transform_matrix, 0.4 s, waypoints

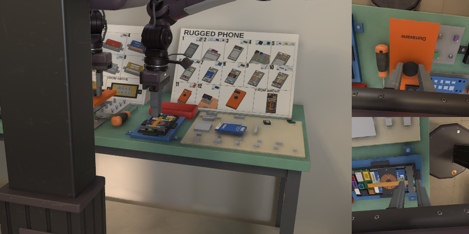R 351 -61 930, 0 0 -100, -100 1 0, 20. L 412 158 952, 0 0 -100, 0 100 0, 28. Base. Camera -723 -377 1283, 92 22 -31, 24 -97 2
right matrix: -0.008 -1.000 -0.003 0.351 -1.000 0.008 -0.003 -0.061 0.003 0.003 -1.000 0.930; gripper: 0.020
left matrix: -1.000 -0.001 0.004 0.412 -0.001 1.000 0.000 0.158 -0.004 0.000 -1.000 0.952; gripper: 0.028
base: 0.000 0.000 0.000

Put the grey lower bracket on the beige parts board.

right matrix: -0.009 -1.000 -0.002 0.352 -1.000 0.009 -0.002 -0.063 0.002 0.002 -1.000 0.883
left matrix: -1.000 -0.001 0.004 0.412 -0.001 1.000 0.000 0.158 -0.004 0.000 -1.000 0.953; gripper: 0.000
